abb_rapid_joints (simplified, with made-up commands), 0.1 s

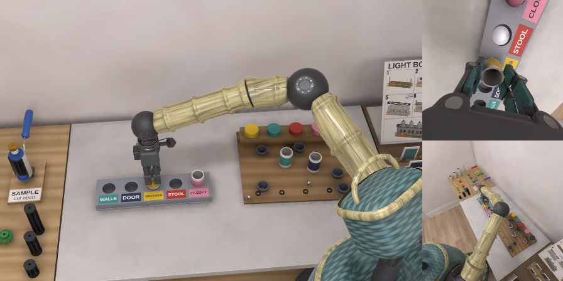R joints 113 6 57 75 -58 -69 -3, 834 117 92, 0 0 -100, -86 51 0, 40. Torso joints 550. Base. Camera -207 633 1551, 54 -39 -75, -59 -81 0
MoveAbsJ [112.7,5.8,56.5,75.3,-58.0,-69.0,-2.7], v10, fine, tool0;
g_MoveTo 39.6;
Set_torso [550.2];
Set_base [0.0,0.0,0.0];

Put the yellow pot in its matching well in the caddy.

MoveAbsJ [112.2,5.6,55.9,75.5,-58.3,-67.9,-2.4], v80, fine, tool0;
g_MoveTo 35.1;
Set_base [0.1,0.0,0.0];
